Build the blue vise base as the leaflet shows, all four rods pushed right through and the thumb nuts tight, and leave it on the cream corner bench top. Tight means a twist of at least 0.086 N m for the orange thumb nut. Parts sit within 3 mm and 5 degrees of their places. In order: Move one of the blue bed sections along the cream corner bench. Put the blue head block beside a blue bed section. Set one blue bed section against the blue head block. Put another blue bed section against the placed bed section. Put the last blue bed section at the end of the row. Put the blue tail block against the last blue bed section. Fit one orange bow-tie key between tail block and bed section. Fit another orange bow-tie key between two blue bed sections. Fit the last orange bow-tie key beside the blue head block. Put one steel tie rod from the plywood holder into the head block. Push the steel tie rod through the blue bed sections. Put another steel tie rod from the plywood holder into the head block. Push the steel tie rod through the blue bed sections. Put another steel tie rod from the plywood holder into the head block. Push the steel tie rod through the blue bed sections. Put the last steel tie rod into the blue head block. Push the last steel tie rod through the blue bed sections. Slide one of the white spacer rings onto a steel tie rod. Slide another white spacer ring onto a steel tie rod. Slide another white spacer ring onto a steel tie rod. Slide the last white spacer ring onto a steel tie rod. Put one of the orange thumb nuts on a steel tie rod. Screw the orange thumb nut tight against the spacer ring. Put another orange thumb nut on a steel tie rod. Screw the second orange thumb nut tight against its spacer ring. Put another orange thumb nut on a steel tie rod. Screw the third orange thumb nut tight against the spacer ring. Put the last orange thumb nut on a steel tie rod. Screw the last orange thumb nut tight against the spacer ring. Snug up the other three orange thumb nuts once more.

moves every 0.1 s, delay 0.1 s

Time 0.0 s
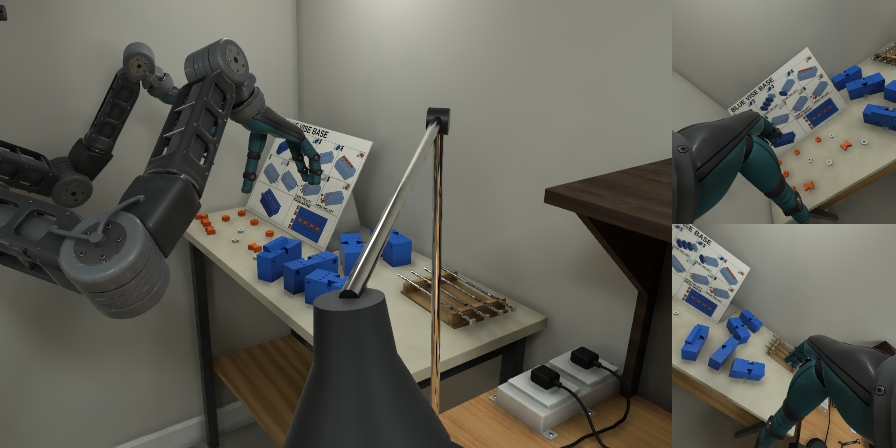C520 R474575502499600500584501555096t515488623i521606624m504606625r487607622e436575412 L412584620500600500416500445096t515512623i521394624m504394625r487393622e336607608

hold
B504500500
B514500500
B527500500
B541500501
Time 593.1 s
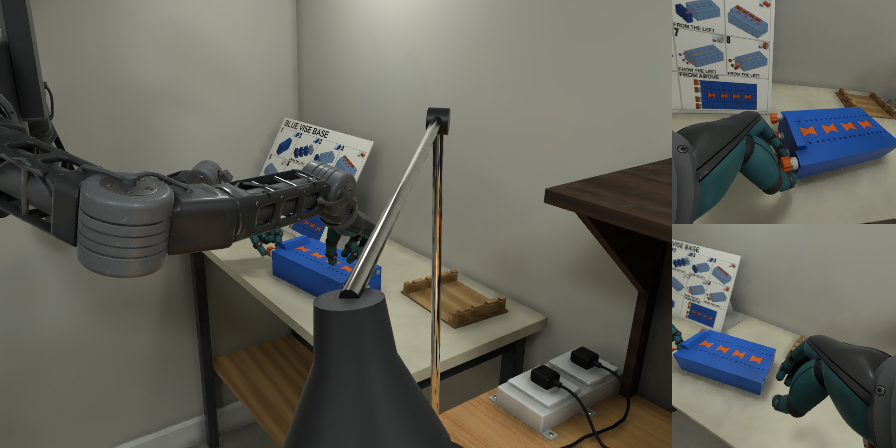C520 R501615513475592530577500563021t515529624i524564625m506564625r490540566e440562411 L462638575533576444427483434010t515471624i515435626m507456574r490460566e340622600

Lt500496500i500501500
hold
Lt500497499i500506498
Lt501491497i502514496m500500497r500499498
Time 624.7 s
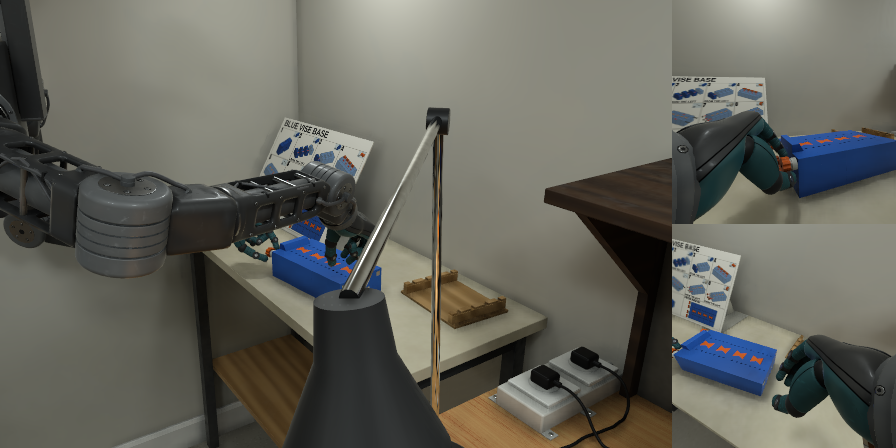C520 R501616513475592530577500563021t515529624i524564625m506564625r490540566e440562411 L461637574570567476435547440013t515472624i515434625m506456571r490459562e323624591

L503500502475501528500r500500502
L503500502474501529500i500499500m500500502
L503500503476501527500t500496500i500504500m500500503r500500503
L502499501486501516500
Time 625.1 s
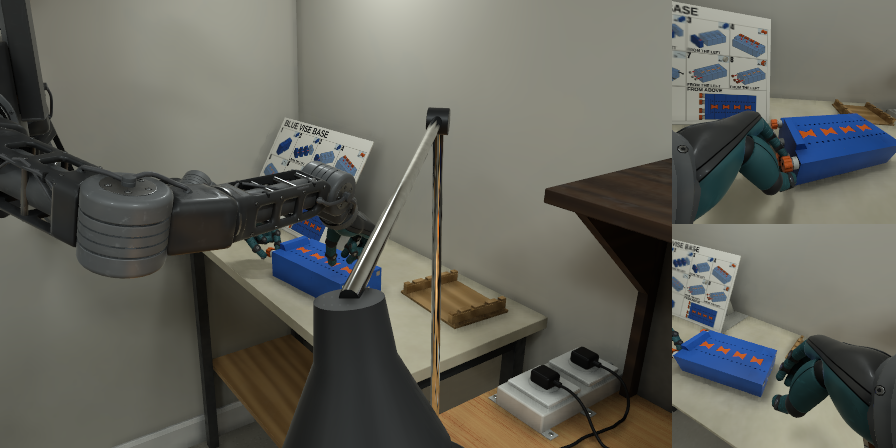C520 R501615514475592530577500563021t515529624i524564625m506564625r490540566e440562411 L462638574537576447427489433013t515473624i515434625m507456573r490459564e341618608

Li500505500
Lt500501500i500501500
L499500500502500498500t501497499i501507498m500500499r500500499
L499500499510500489500t501491498i502511497m500500497r500500497
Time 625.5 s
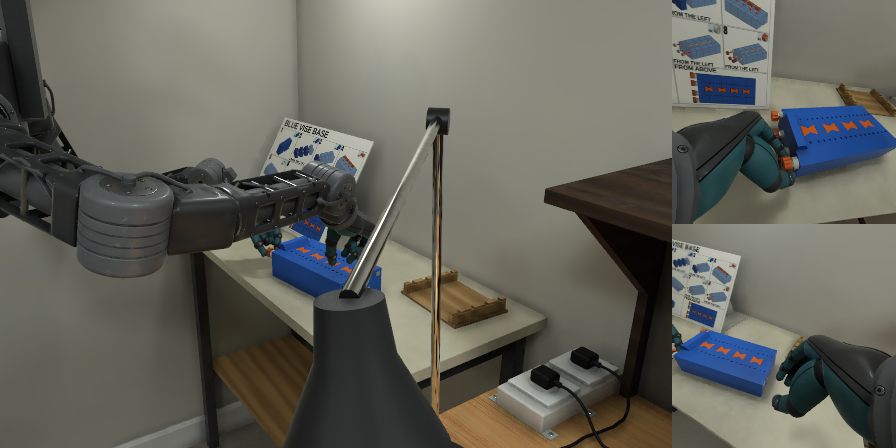C520 R501615513475592530577500563021t515529624i524564625m506564625r490540566e440562411 L462638574530575441428477435010t515471624i515436626m507456574r490459566e342618608

L497501497519499479500t501488497i502513496
L495501496524499473500m500500497r500500497
L496500496526500472500t501487497m500500497r500500497
L497500496524500473500m500500497r500500497
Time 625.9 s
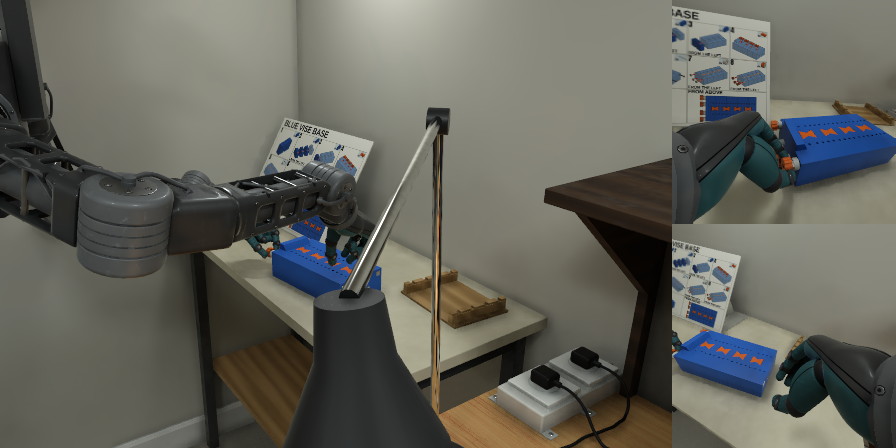C520 R501615513475592530577500563021t515529624i524564625m506564625r490540566e440562411 L461638574554575462428518434007t515469624i516438625m507456571r490459563e330622601

L497501496522500475500m500500497r500500497
L497502497517500481500t501493498i501506498m500500499r500500499
L499501497509500490500t500499500i500501500m500500501r500500502
Lt500502500i500499500m500500502
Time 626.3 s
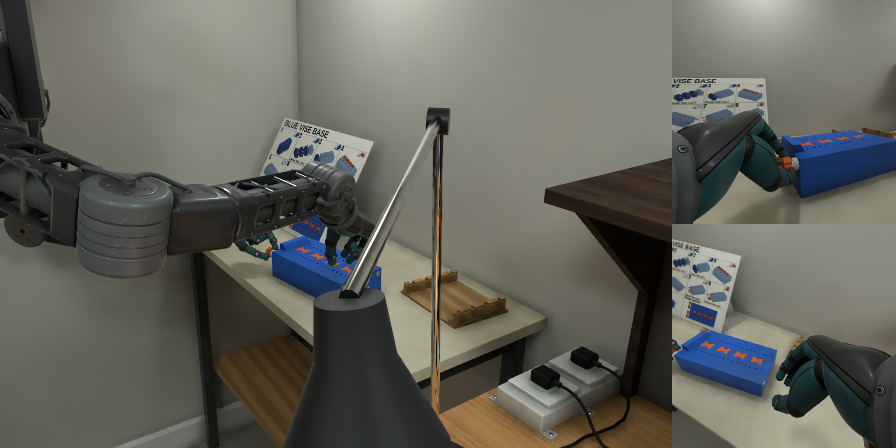C520 R501615513475592530577500563021t515529624i524564625m506564625r490540566e440562411 L461637574574564481438555443007t515469624i515438625m507456568r490459560e321625587

L500500501500500500500t500504500i500498500
L501499501495500505500
L502499502487500513500i500498500
L503498504481500521500i500498500m500500501e525489550
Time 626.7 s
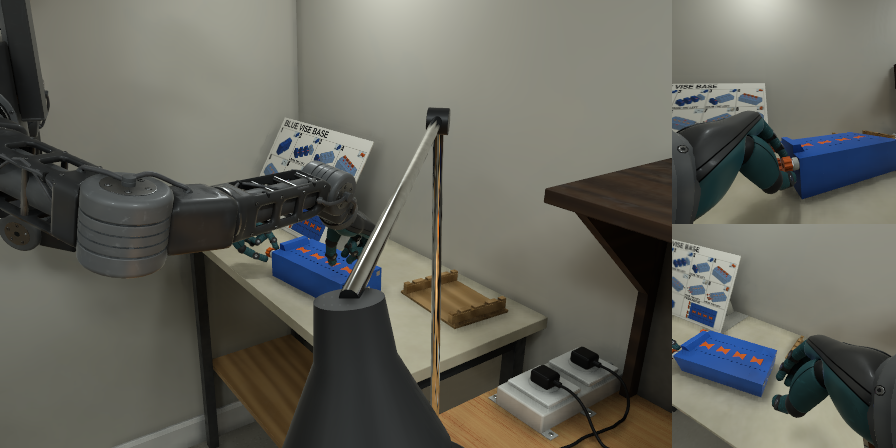C520 R501615513475592530577500563021t515529624i524564625m506564625r490540566e440562411 L461637573573565479437552442012t515473624i515435625m507456570r490459562e323624591

L504499505477500526500m500500502r500500502e532486547
L504500503475500528500t500501500r500500503
L503500502475501529500m499500502
L503500502476501527500
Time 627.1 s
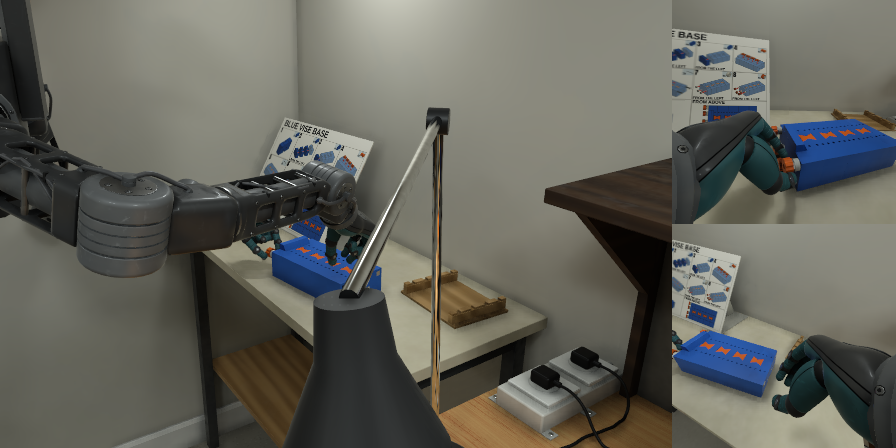C520 R501615514475592530577500563021t515529624i524564625m506564625r490540566e440562411 L462638574550576458427511432014t515474624i515433625m507456571r490459564e333620604

L502499502484501518500m500500502
Li500499500r500500501
hold
L499501500500500500500
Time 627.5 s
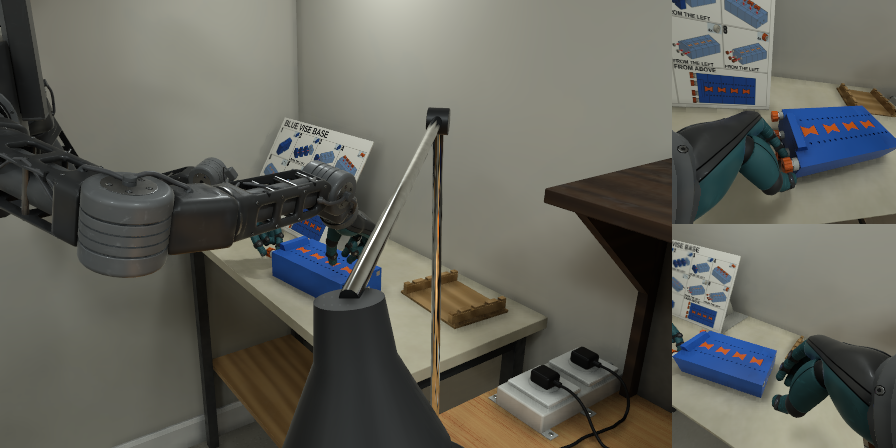C520 R501615514475592530577500563021t515529624i524564625m506564625r490540566e440562411 L462638574529574440428476435014t515474624i515433625m507456574r490459565e343618608

hold
hold
L500500500
hold
hold
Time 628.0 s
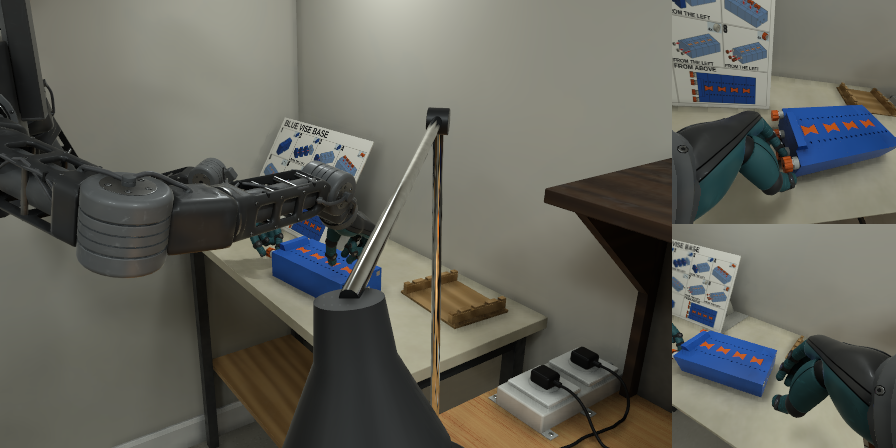C520 R501615513475592530577500563021t515529624i524564625m506564625r490540566e440562411 L462638574529574440428476435015t515474624i516432626m507456574r490459566e343618608

Lt500497500i500504500
L501500500500500499500t500496500i500505500
Li500505500
L500500500502500497500t500496500i500505500
L499500499511500489500t500501500i500502499
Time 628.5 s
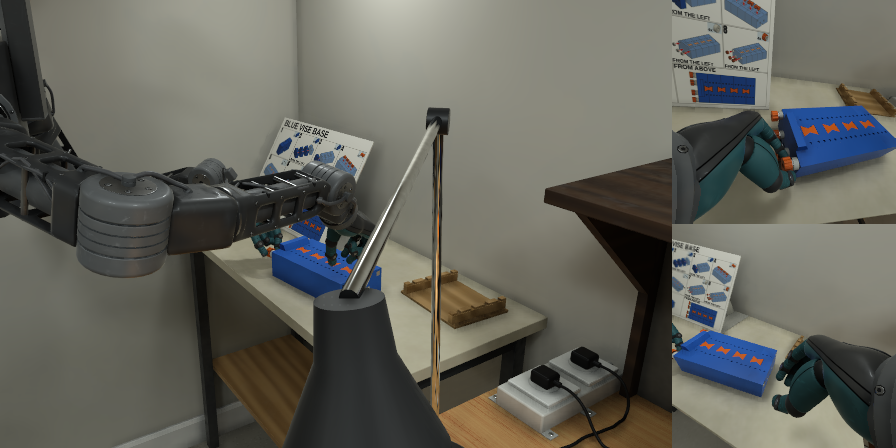C520 R501615513475592530577500563021t515529624i524564625m506564625r490540566e440562411 L462638574530574440428477435010t515471624i516436626m507456574r490459566e343618608

L497500498520500479500t500496499i500506498
L496500496524500473500t501490497i501509497m500500497r500500497
L496500496525500472500t501486496i502511497e465511475
L497500496524500473500m500500497r500500497e467513463
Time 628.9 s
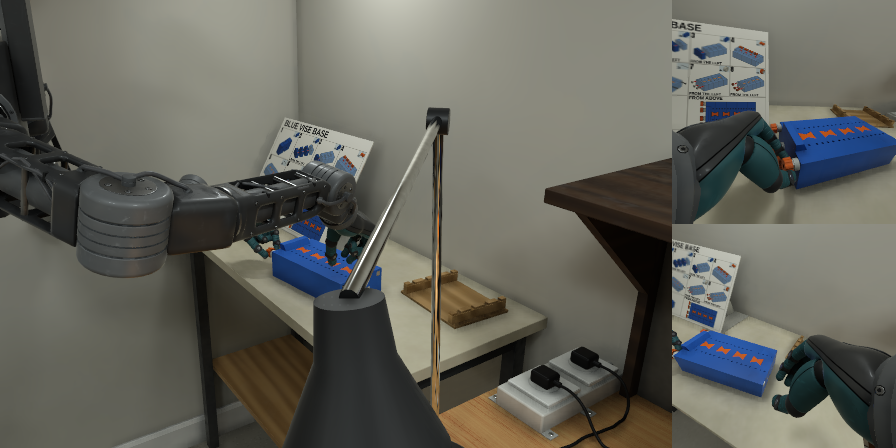C520 R501615513475592530577500563021t515529624i524564625m506564625r490540566e440562411 L462638574554575462427518434008t516470624i515439625m507456572r490459564e333620604

L497501497522500475500i502511497m500500497r500500497e470514448
L497502497516500481500t500493498i501506498m500500499r500500499
L498501497509500490500t500499500i500501500m500500501r500500501
Lt500502500i500498500m500500502r500500502
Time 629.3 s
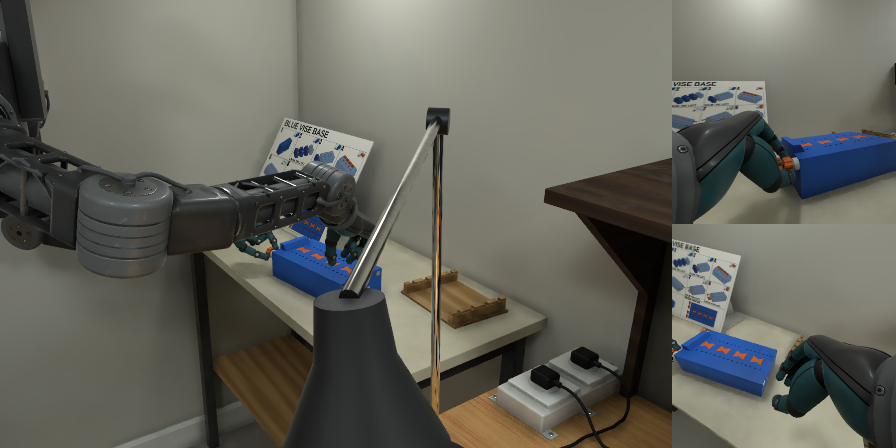C520 R501615513475592530577500563021t515529624i524564625m506564625r490540566e440562411 L461638574575563481439556445008t516469624i516438625m507456570r490459561e321625586

Lt500504500i500497500
L502499501495500505500e506497521
L503499502487499514500e517491546
L503498505481500521500i500498500m500500501r500500501
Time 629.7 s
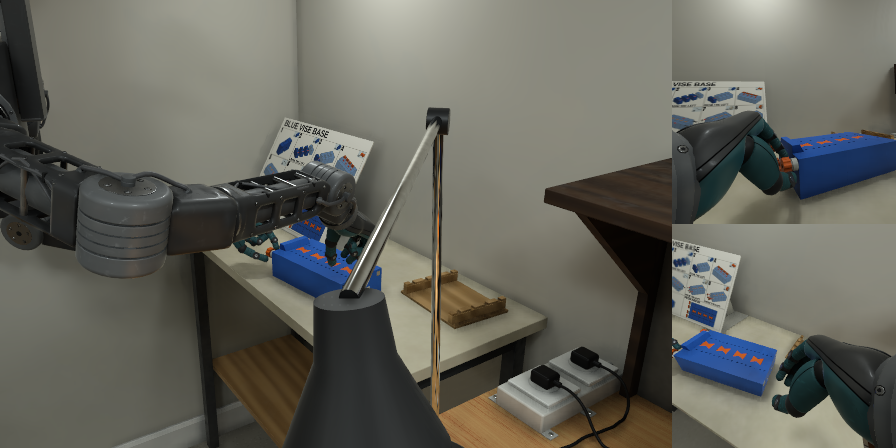C520 R501615513475592530577500563021t515529624i524564625m506564625r490540566e440562411 L462637573571567477435548440013t516473624i516435625m507456571r490459563e324624592

L503499505477500526500r500500502
L503500502475501528500i499498500m500500501
L503500501474501528500m500501501
L503500503476501527500t499496501i500505500m499501502r500500501
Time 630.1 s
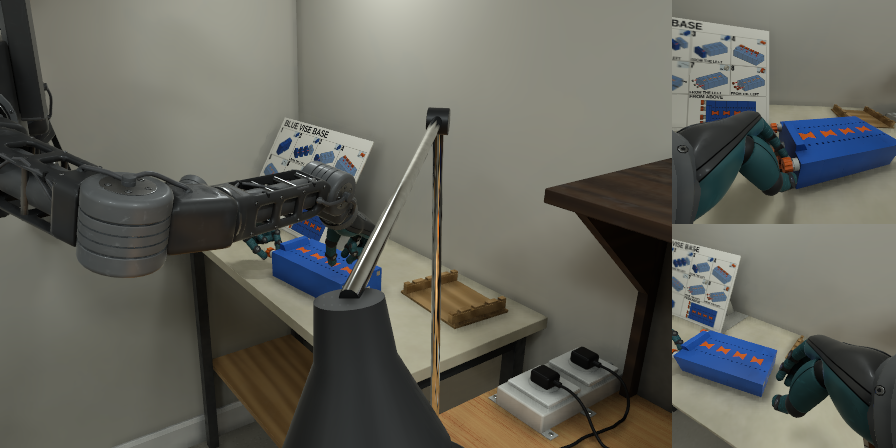C520 R501615513475592530577500563021t515529624i524564625m506564625r490540566e440562411 L462638574546576454426504433014t516474624i515433625m507456573r490459565e333620605

L502499502485501518500
Lt500496500i501506500
L499500499499500501500t500500499i500506500
L499501499501500498500t500495499i500505499
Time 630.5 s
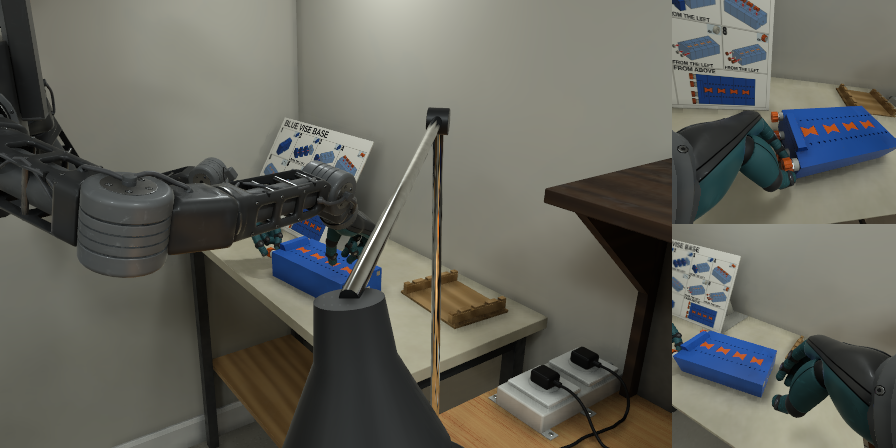C520 R501615513475592530577500563021t515529624i524564625m506564625r490540566e440562411 L462638574530574440428477435009t515471624i515438626m506457574r490459566e343617609

L499500499509500490500t500490498i501509497m500500497r500500498
L497500497519500480500t501485496i502513495r500500497
L495501496525499473500t502484496i502511496m500500497r500500497
L496501496526500470500t502485496m500500497r500500497
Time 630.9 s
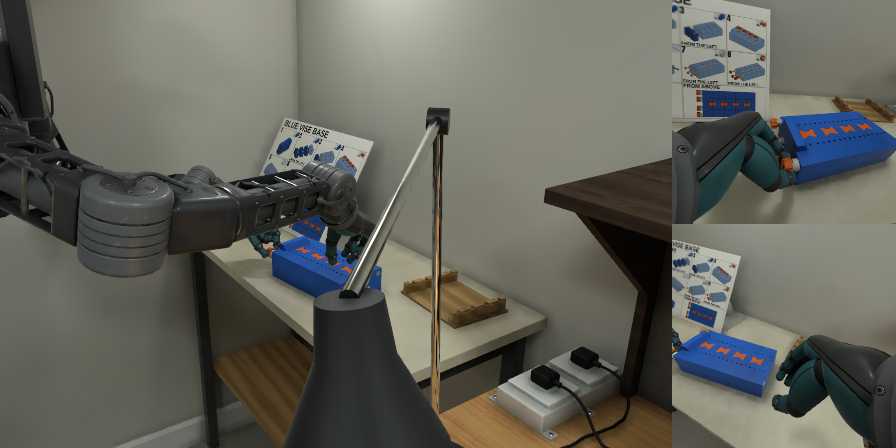C520 R501615513475592530577500563021t515529624i524564625m506564625r490540566e440562411 L462638574549576458426510433007t515470624i516440625m506456572r490459563e334620605

L496501496525500472500t501486496m500500497r500500497
L497501497522500475500m500500497r500500497
L498502497517500481500t501492498i501507498m500500499r500500499
L499502498509500490500t500499500i500501500m500500502r500500502
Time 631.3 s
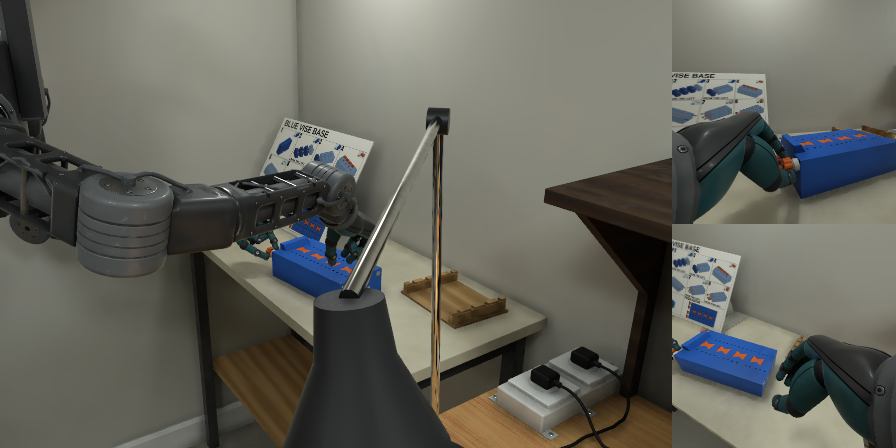C520 R501615513475592530577500563021t515529624i524564625m506564625r490540566e440562411 L461637574574564481438555444007t515470624i516439626m506456568r490459560e321625587

Lt500502500i500498500m500500502
Lt500505500i500497500
L501499501496500504500t500505500i500496500
L502498502487500513500e516492542
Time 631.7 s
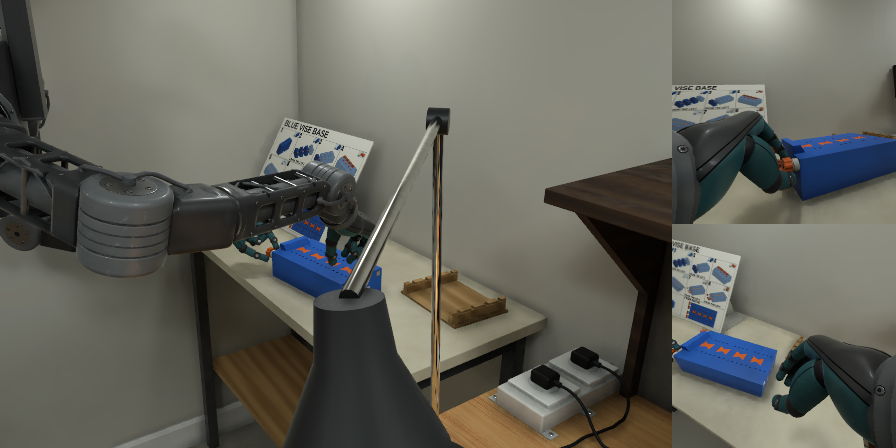C520 R501615513475592530577500563021t515529624i524564625m506564625r490540566e440562411 L461638574576563482439557445012t515473624i516436626m506456570r490459562e321625584

L503498504481500521500t501500500i499497500m500500501r500500501
L504499505477500526500t500499500m500500502r500500503
L503500502475500529500t500499500m500500502
L503500501474501529500m500500502r500500502
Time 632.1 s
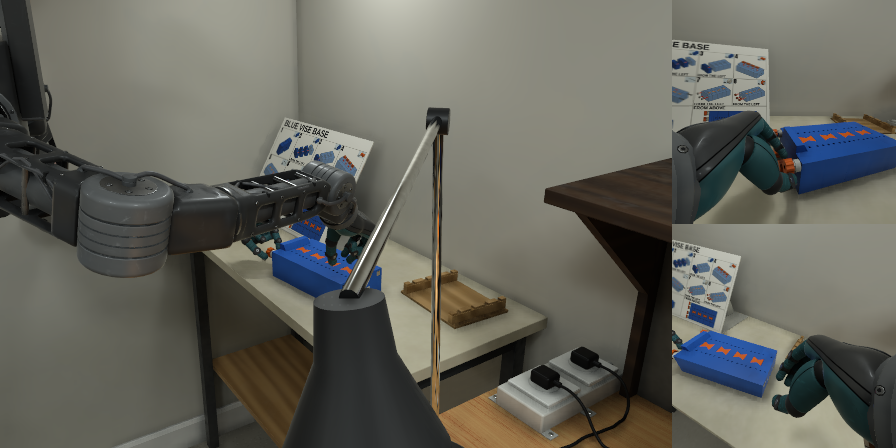C520 R501615514475592530577500563021t515529624i524564625m506564625r490540566e440562411 L462638574554575462428518433015t515475625i515433626m506456572r490459564e330621601

L503500502476501527500t500494500i500507500m500500502r500501502
L502499502484501517500e523492511
Lt500494500i501507500r500500501
Lt501498499i501504499
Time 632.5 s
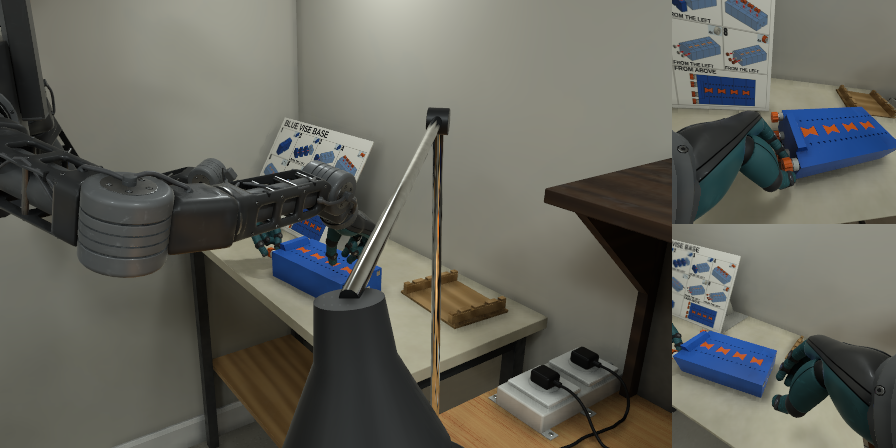C520 R502615514475592530577500563021t515529624i524564625m506564625r490540566e440562411 L462638574530574440428477435009t514471625i515437626m506456574r490460566e342617609

L499501499502500499500t501494498i501508497r500500499
L499500499510500490500t501490497i502513496m500500497r500500497
L497500497519500479500t501486496i502515495
L495500496524500473500i502513496m500500497r500500497
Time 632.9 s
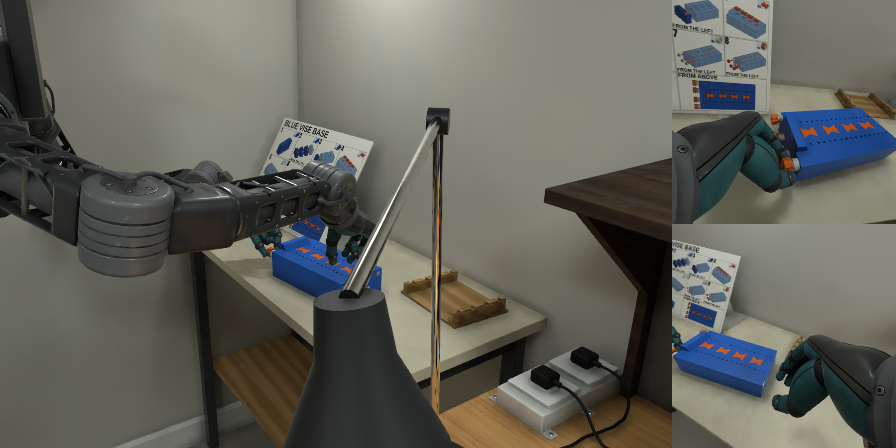C520 R502615514475592530577500563021t515529624i524564625m506564625r490540566e440562411 L462638574537576447426490433008t515471624i516440625m506456572r490460564e341617609

L496500495526500471500t501485496m500500497r500500497
L497500496525500472500t501486496m500500497r500500497e465516457
L497501497522500475500m500500497r500500497e469515447
L497502497517500481500t501492498i501507498m500500499r500500499
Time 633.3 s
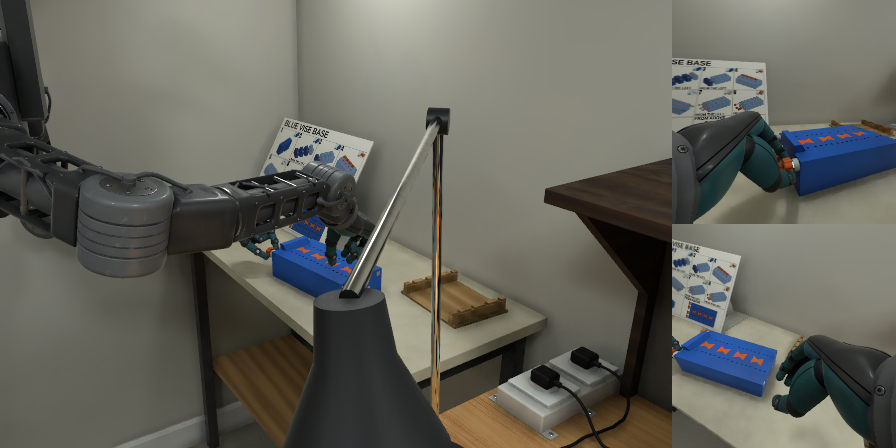C520 R501616513475592530577500563021t515529624i524564625m506564625r490540566e440562411 L462637574567569474433543439008t515470624i516440626m506456569r490460561e327623598

L498502498509500490500t500499500i500501500m500500502r500500502
Lt500502500i500498500m500500502
Lt500504500i500497500
L501499501496499504500t500505500i500496500e506497520
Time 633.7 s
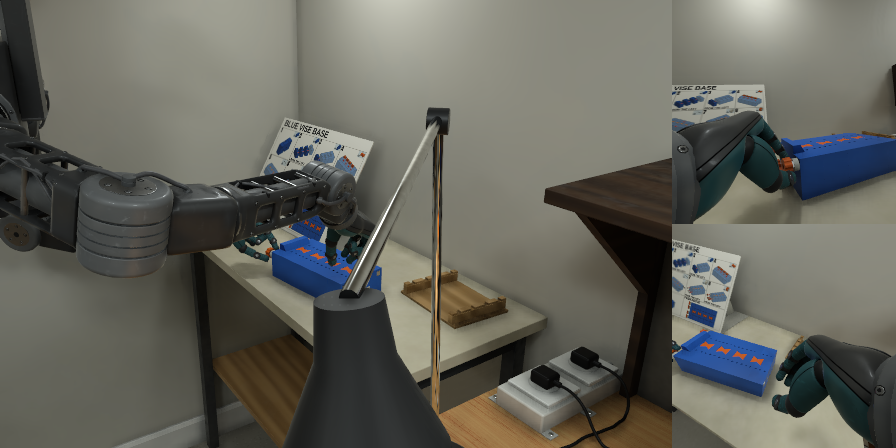C520 R501615513475592530577500563021t515529624i524564625m506564625r490540566e440562411 L461637574576562482439558445011t515472625i515438626m506456570r490460562e320625584

L502498502488499513500
L504498505482500520500t500500499i499496500
L504499504477501525500t500499500m500500502r500500502
L503500502475501528500r500500503
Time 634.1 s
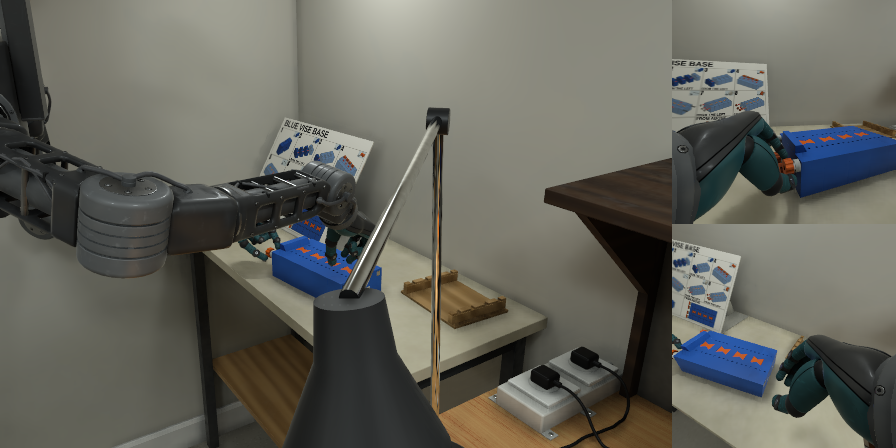C520 R501615514475592530577500563021t515529624i524564625m506564625r490540566e440562411 L462638574559573466429526434016t515475624i515433626m506456570r490460563e330622601

L503500502475501529500t500499500m500500502e536486529
L503499503476501527500t500496500i500506499m500501503r500500502
L502499502483501519500t500495500i501507500
Lt500495500i501507500
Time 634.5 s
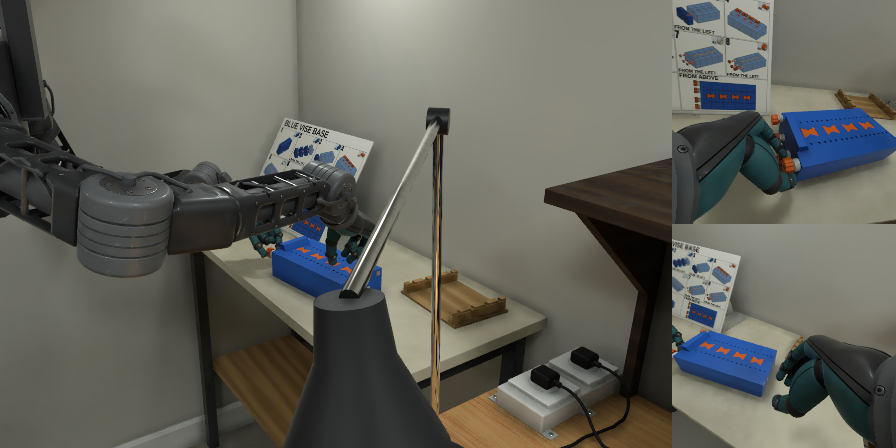C520 R501615514475592530577500563021t515529624i524564625m506564625r490540566e440562411 L462638574532575442427481434013t515473624i515435626m507456573r490460565e340618609

L500500499499500501500t501500500i501506500
L500500499501500498500t501497499i501504498
L499500499509500490500t501492498i501508497m500500498r500500499
L497500498518499481500t501486496i501512496m500500497r500500497
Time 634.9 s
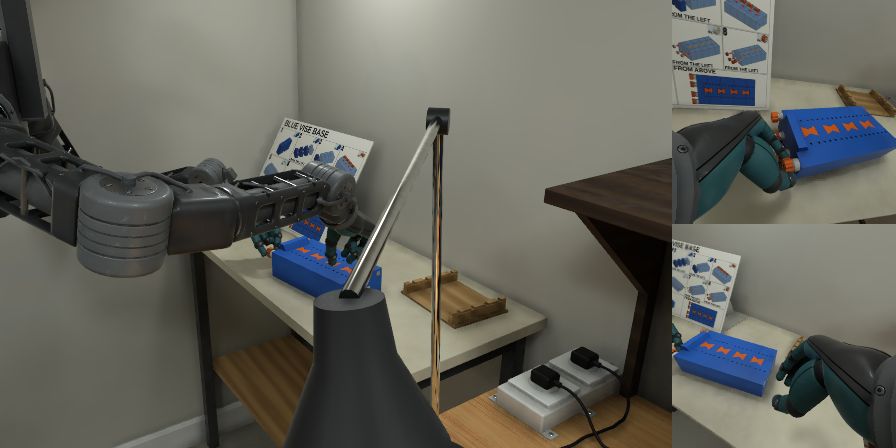C520 R501615514475592530577500563021t515529624i524564625m506564625r490540566e440562411 L462638574531575442427480435010t515472624i516439625m507457574r490460566e343617609

L495500496524499474500t501485496m500500497
L496500496526500471500i502511496m500500497r500500497
L496501496525500472500i502512496m500500497r500500497e465515460
L497501497522500475500m500500497e469514451
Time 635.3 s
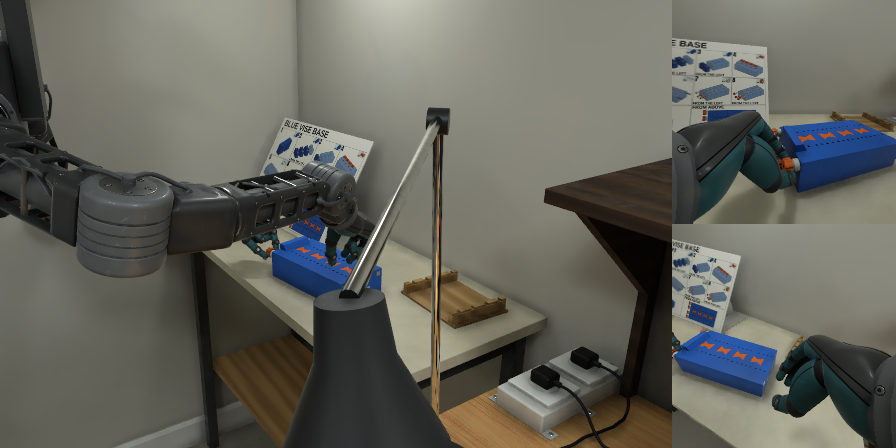C520 R501615513475592530577500563021t515529624i524564625m506564625r490540566e440562411 L462637574564571471431536437008t515471624i516440625m507456570r490460561e327622598

L497502497518500480500t500491498i501508498m500500499
L498502498510500489500t500498500i500502500m500500501r500500501
Lt500502500i500499500m500500502r500500502
Lt500504500i500497499
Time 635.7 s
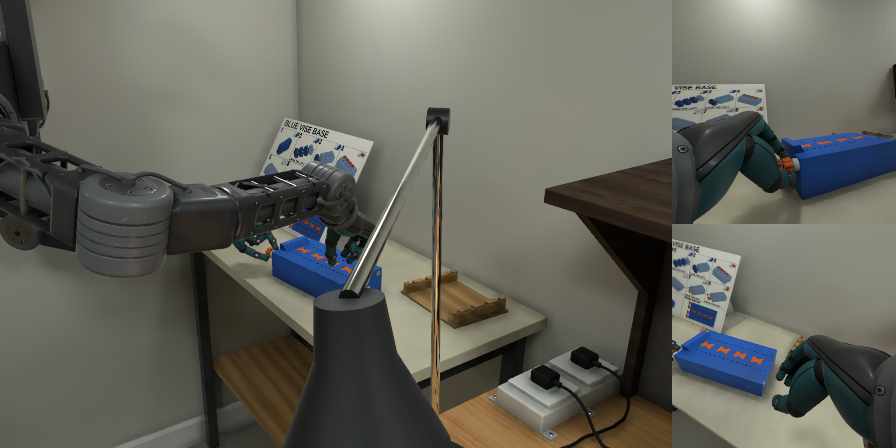C520 R501615513475592530577500563021t515529624i524564625m506564625r490540566e440562411 L461637574576563482440558445010t515472624i515438626m507456570r490460561e321625585

L501500501497500502500t500504500e504499512
L502499502490500511500i500497500e514493538
L503498504483500519500t501500500
L504498505478500524500t500499500i499497500m500500501r500500501
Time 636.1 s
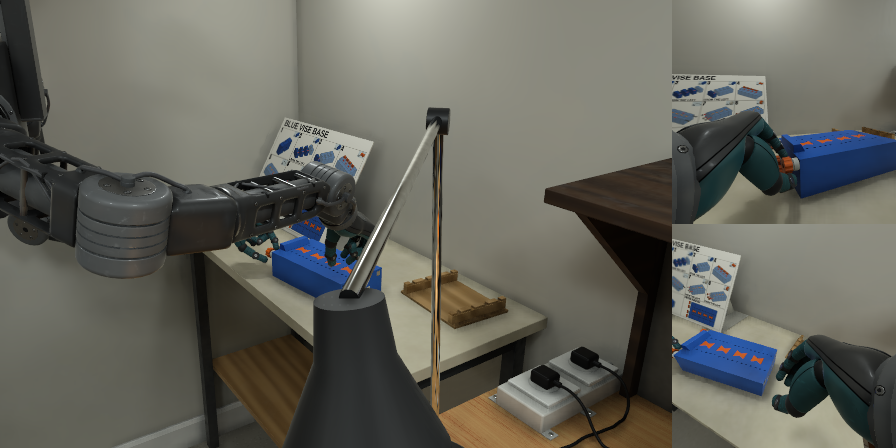C520 R501615513475592530577500563021t515529624i524564625m506564625r490540566e440562411 L462637574567570473433540438015t515475624i516435625m507456571r490460562e326623597

L504500502476500527500m500500502r500500502
L503500501475501529500t500499500i500498500r500500502e536486530
L503499503474501528500m499500502r500500502
L502499503481501521500
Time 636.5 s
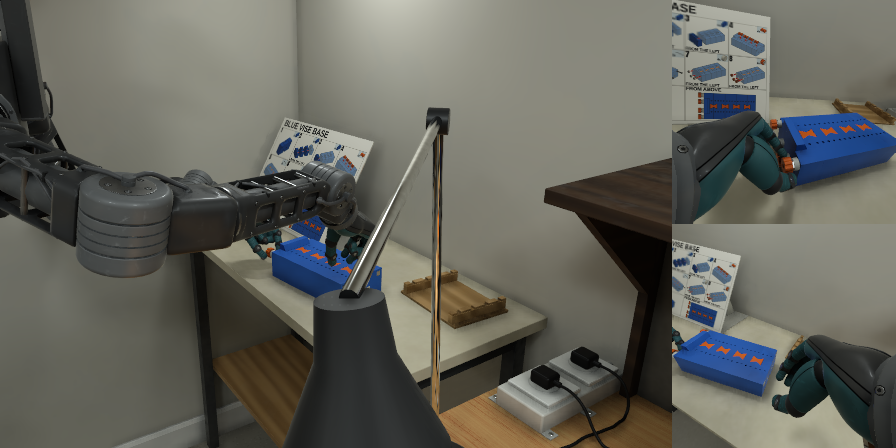C520 R501615513475592530577500563021t515529624i524564625m506564625r490540566e440562411 L462638574537576446427488433015t515474624i515433625m507456573r490460565e340618609

L501499500491501510500r500500501
hold
Lm500500501
hold
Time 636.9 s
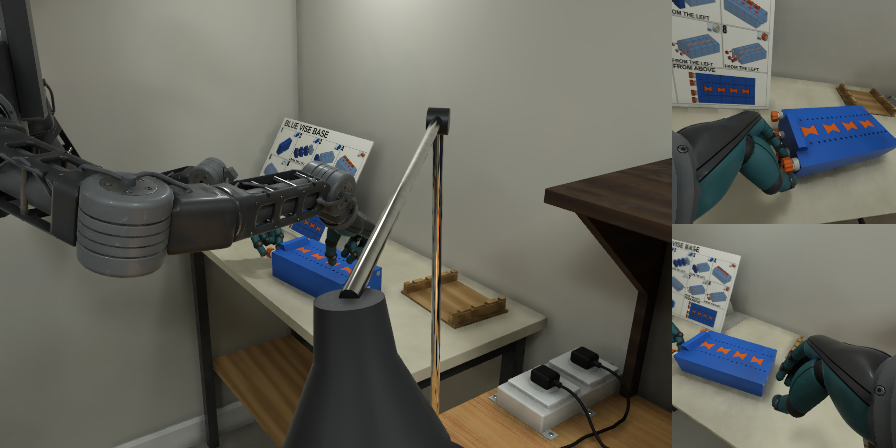C520 R501615513475592530577500563021t515529624i524564625m506564625r490540566e440562411 L462638574529574440428476435015t515474624i516433625m506456574r490460565e343617610

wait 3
Lr500500501
hold
Lt500495500i500504500
L500501499
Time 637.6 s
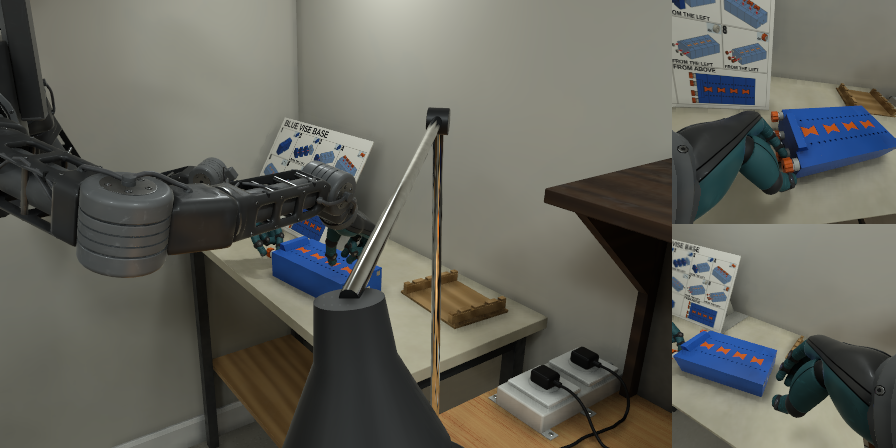C520 R501615513475592530577500563021t515529624i524564625m506564625r490540566e440562411 L462638574529574440428476435015t515474624i515433625m506456574r490460566e343617610

Lt500495500i500504500
L499501500501499500500t500501500i500504500
L500500500t500501500i500504500
Lt500498500i500501500
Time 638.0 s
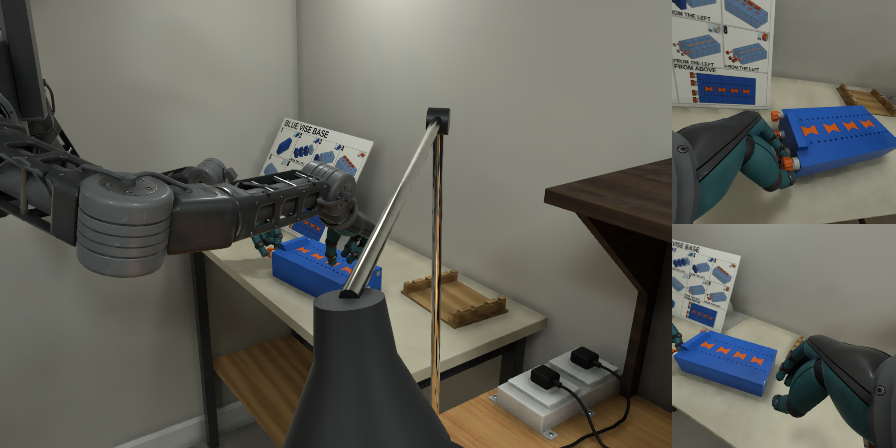C520 R501615513475592530577500563021t515529624i524564625m506564625r490540566e440562411 L462638574530575441428477434010t515471625i516437626m506456574r490460566e343617609

L500500500t501489498i501507498m500500499r500500499
Lt501482495i502514495m500500497r500500497
Lt502479493i503519493
Lm500500497r500500497
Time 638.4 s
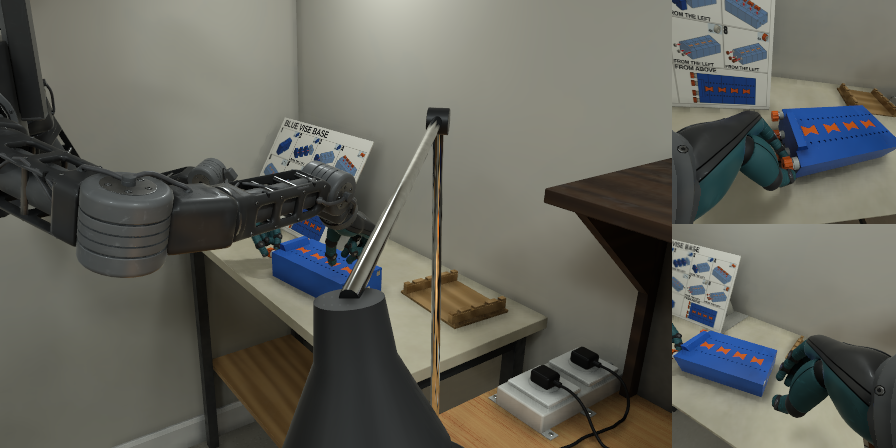C520 R501615513475592530577500563021t515529624i524564625m506564625r490540566e440562411 L462638574530575441428477434007t515469625i516438625m506456572r490460564e343617609

L500500500503500497500t501479493i503520493m500500497r500500497
L499499499508500491500m500500497r500500497
L498499498511500487500t502479493m500500497r500500497
L497500498512500486500
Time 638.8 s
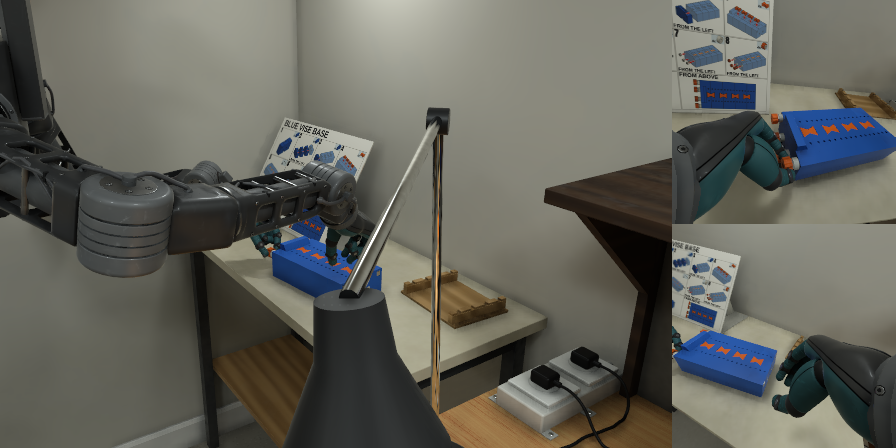C520 R501615513475592530577500563021t515529624i524564625m506564625r490540566e440562411 L462638574536576446427488433006t515468624i515439625m506456569r490460561e341617609

L498500498513500486500m500500497r500499497
L498500498513500486500
L498500498513500486500m500500497r500499498
L498501498513500486500
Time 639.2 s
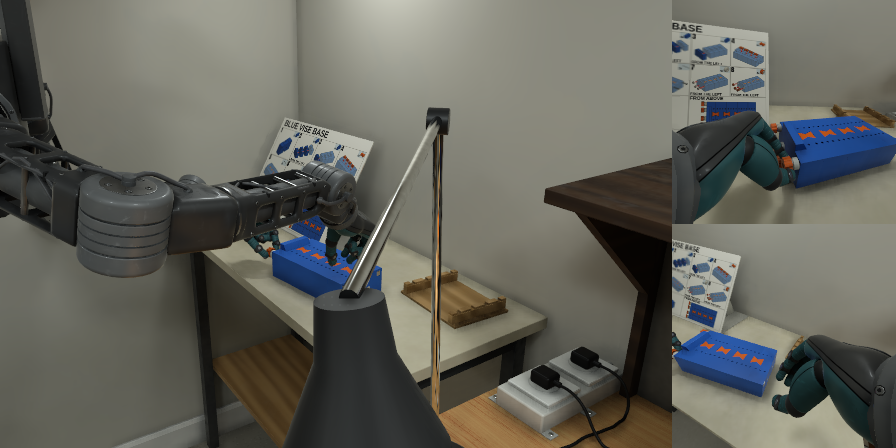C520 R501615513475592530577500563021t515529624i524564625m506564625r490540566e440562411 L462638574552576461427515433006t515468625i515438626m506456566r490459557e334620605

L498501498513500485500m500499498r500499499e483506484
L498501498513500485500
L498501499512500486500
L499501499512500486500
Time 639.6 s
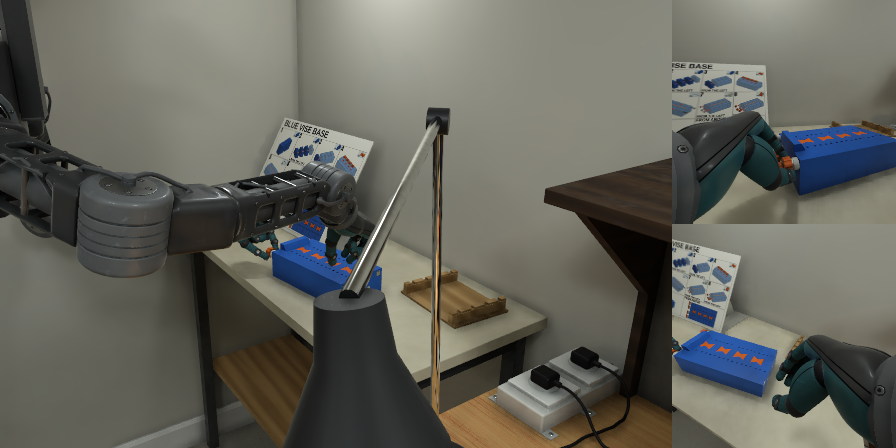C520 R501615513475592530577500563021t515529624i524564625m506564625r490540566e440562411 L461638574568569475433543439007t515468625i515438626m506455563r490458556e326622598

L499501499510500489500
L499501499
hold
hold
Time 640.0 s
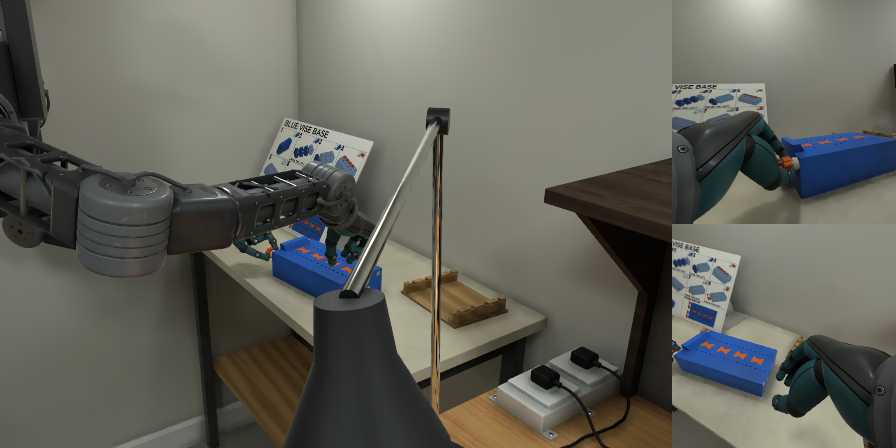C520 R501615513475592530577500563021t515529624i524564625m506564625r490540566e440562411 L461638573576563482439557444007t515468625i515438626m506455563r490458556e321625588

hold
L500500500501500499500t501490497i502510497
Lt500501500i500501500
Lt500502500i500498500
L501499500498500502500t500504500i499496500e503499509
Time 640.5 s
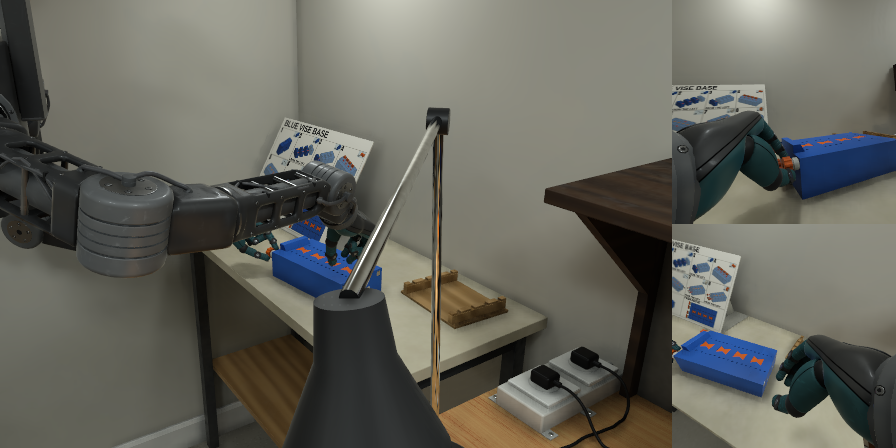C520 R501615513475592530577500563021t515529624i524564625m506564625r490540566e440562411 L461638573576562483440558445009t515470625i515437626m506455563r490458556e321625587

L502499502491500509500t500505500i500495500m500500502r500501502e512494532
L503498504484500517500t500503500m500503504r500501505
L503498504480500523500m500501504r500502506
L503499502477500526500m500502505r500501506e532485538
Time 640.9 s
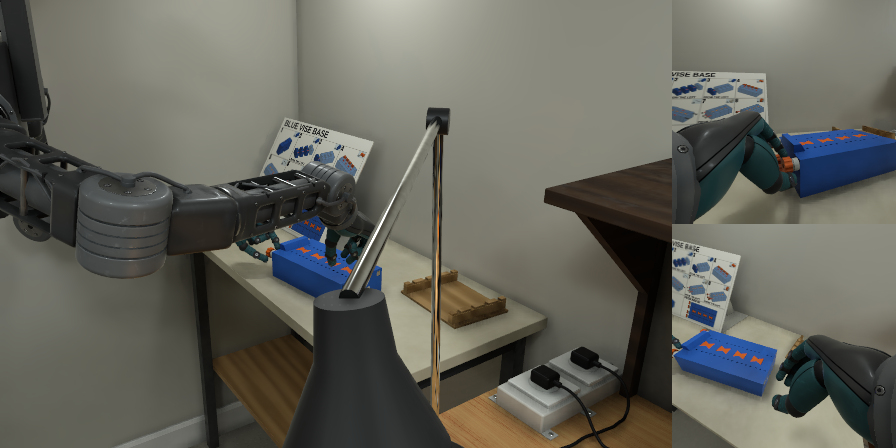C520 R501615513475592530577500563021t515529624i524564625m506564625r490540566e440562411 L462638574568569475434543438015t515474625i515433626m506456566r490459559e326623598

L503500502475501528500m500500507r500501505
L503500503474501529500r500500503
L503500503478501524500t500494500i500507500
L501499500488501512500
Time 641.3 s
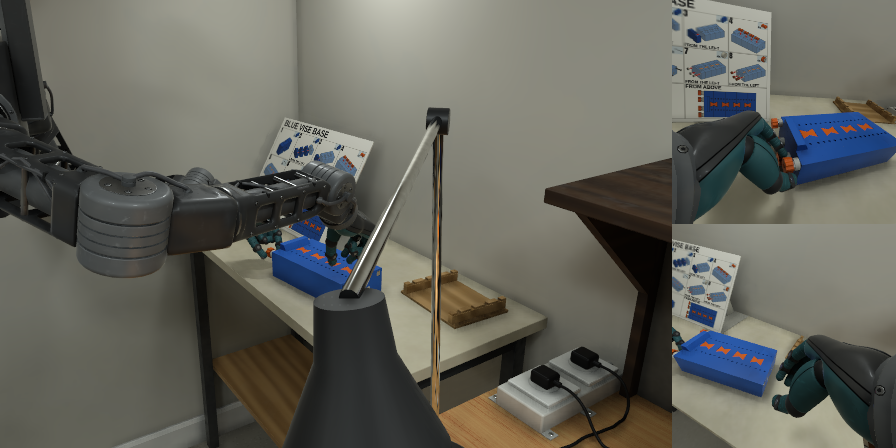C520 R501615514475592530577500563021t515529624i524564625m506564625r490540566e440562411 L462638574538576448427491433015t515474625i515432626m506457573r490460565e339617610

Lt500494500i500508500
Lt500500499i500506499
L500500500501500500500t501493498i502510497
Lt501485495i503517494m500500497r500500497
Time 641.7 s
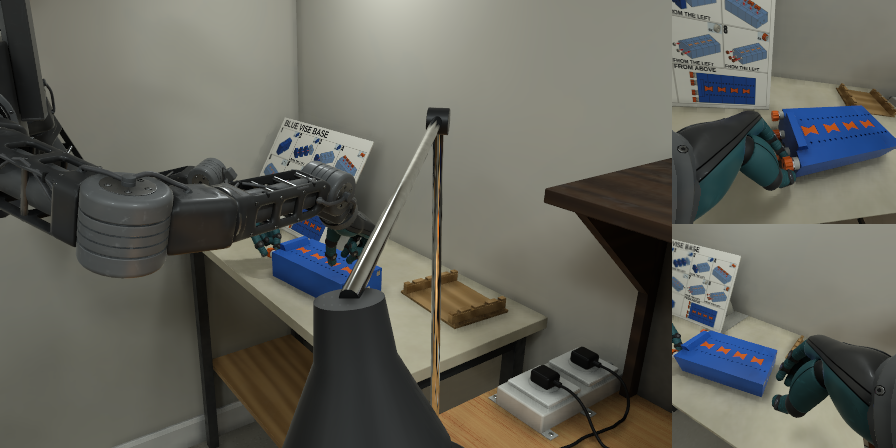C520 R501615513475592530577500563021t515529624i524564625m506564625r490540566e440562411 L462638574530574440428476435009t515471625i515437627m506457574r490460566e343616612

L500500499t502478493i504521492
Lt502478493i503520492m500500497r500500497
Lt502479493m500500497r500500497
Lm500500497
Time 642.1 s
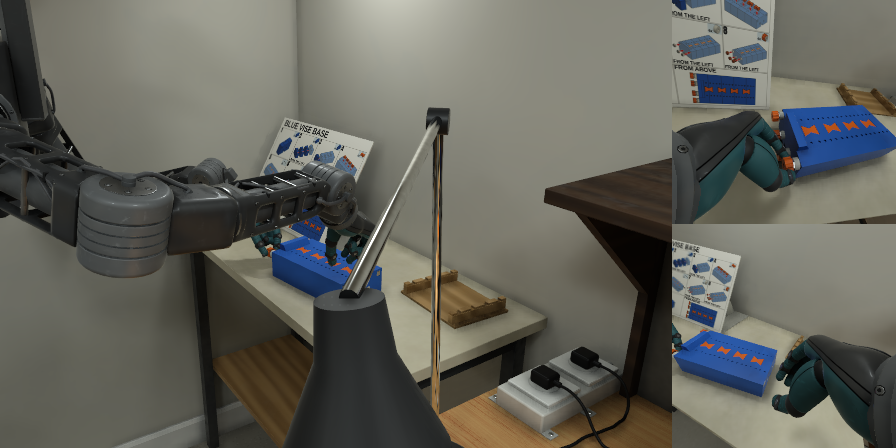C520 R501615513475592530577500563021t515529624i524564625m506564625r490540566e440562411 L462638574530575441428477435006t515469624i516440626m506457571r490460562e343616611

Lm500500497r500500497
L500500500500500499500
L499500499505500495500m500500497r500499497
L498500498510500490500
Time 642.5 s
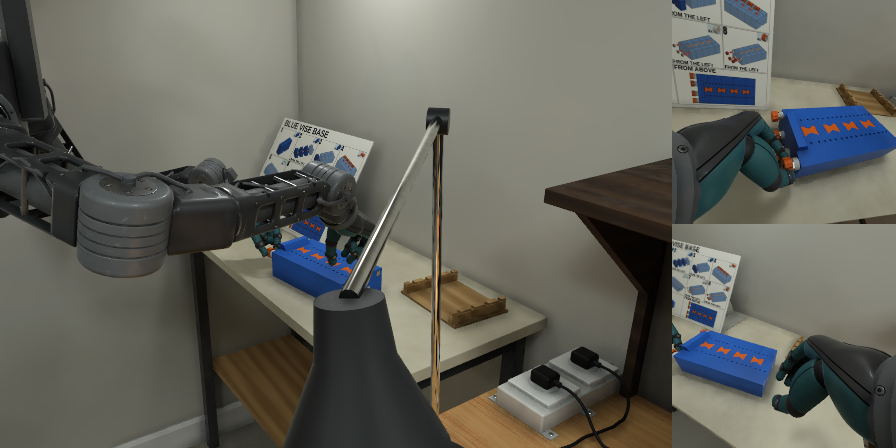C520 R501615513475592530577500563021t515529624i524564625m506564625r490540566e440562411 L462638574530575441428477435006t515469624i515440626m507457567r490460559e343616611

L497500498512500486500m500500497r500499498
L498500498513500486500
L498500498513500486500
L498500498512500486500m500499499r500498499
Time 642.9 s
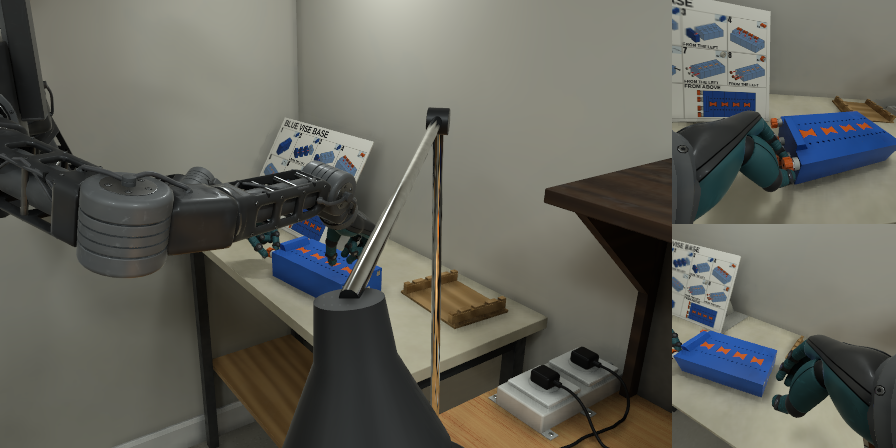C520 R501615513475592530577500563021t515529624i524564625m506564625r490540566e440562411 L462638574545577455426504433006t515469624i515440626m507456564r490459557e335618608

L498500498509500489500
L499500499506500493500
L500500499505500495500
L499501499504500495500e495502496
